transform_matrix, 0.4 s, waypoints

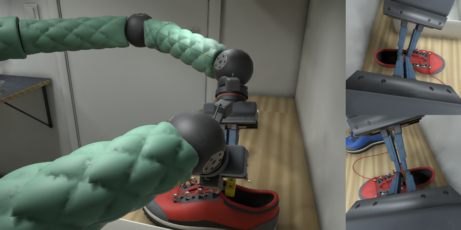R 883 -96 134, 25 70 -67, 97 -21 14, 14. L 887 -70 145, -3 -65 -76, -97 21 -15, 4. Base. Camera 862 -610 467, -15 91 -38, 99 15 -1
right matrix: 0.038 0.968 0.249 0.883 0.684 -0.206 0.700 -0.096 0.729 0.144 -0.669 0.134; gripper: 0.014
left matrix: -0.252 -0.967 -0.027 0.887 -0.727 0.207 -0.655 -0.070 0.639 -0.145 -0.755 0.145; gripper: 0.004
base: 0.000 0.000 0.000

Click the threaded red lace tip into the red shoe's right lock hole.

right matrix: 0.044 0.972 0.231 0.882 0.691 -0.196 0.695 -0.104 0.721 0.129 -0.680 0.134
left matrix: -0.252 -0.967 -0.026 0.887 -0.727 0.207 -0.655 -0.070 0.639 -0.146 -0.755 0.145; gripper: 0.000
